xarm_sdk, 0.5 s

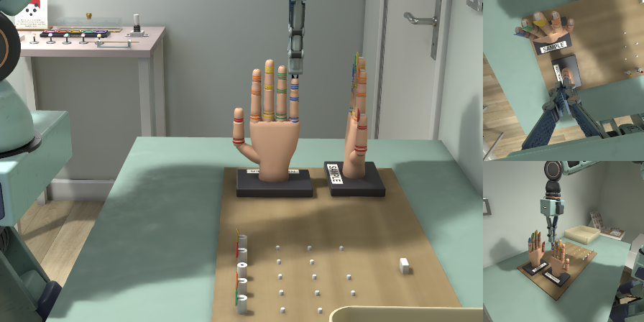R 464 338 248, 0 0 -100, 7 -100 0, 2. Base. Camera 456 -952 546, -6 93 -35, 100 7 0
arm.set_servo_cartesian([463.5, 337.9, 248.5, 179.8, -0.2, 4.1])
arm.set_gripper_position(11)
base.move(0.0, 0.0, 0.0)

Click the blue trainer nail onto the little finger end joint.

arm.set_servo_cartesian([463.4, 337.9, 237.6, 179.8, -0.1, 4.1])
arm.set_gripper_position(1)
base.move(0.0, -0.1, 0.0)
